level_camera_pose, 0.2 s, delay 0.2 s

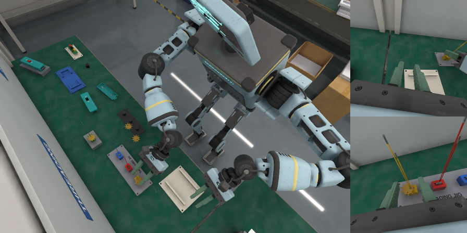R -98 841 234, -62 57 -55, -66 1 75, 45. L 122 780 138, -71 57 -41, -50 0 87, 24. Base. Camera 1702, 5 85 53, 100 -6 0
R475710308438557445434501575045 L530695285429557459450500587024 B500500500

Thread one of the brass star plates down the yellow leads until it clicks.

R475710309438557445434501576009 L531695284
